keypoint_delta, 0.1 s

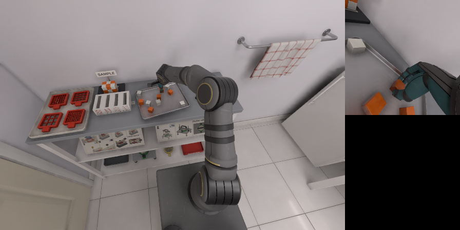R -68 569 613, 0 100 0, -20 0 98, 22, tips 13 21 104, 18 56 105, 3 56 106. Base. Camera 596, 0 81 59, 100 0 0

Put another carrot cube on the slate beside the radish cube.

R500498500497501516504501483t501515496i499492497m500497498 B500500500
